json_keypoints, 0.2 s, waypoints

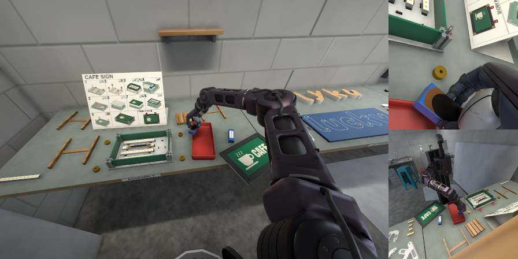R 592 -288 888, -16 -10 -98, 82 53 -19, 23, tips 13 22 104, 20 57 105, 5 57 104, -9 35 47, -18 35 43. Base. Head -28 42. Camera 125 -42 1350, 66 -34 -67, -47 -89 0
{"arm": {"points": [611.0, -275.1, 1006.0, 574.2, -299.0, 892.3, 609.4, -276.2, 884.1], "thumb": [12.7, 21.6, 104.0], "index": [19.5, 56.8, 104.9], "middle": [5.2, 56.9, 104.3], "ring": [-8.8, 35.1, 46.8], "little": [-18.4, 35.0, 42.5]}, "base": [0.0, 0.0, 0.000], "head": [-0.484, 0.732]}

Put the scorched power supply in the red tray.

{"arm": {"points": [611.6, -317.6, 1005.0, 580.0, -332.1, 889.3, 604.9, -320.5, 884.4], "thumb": [15.5, 48.9, 93.7], "index": [17.7, 43.5, 100.7], "middle": [5.0, 45.6, 100.0], "ring": [-9.0, 35.3, 46.6], "little": [-18.1, 35.0, 42.4]}}
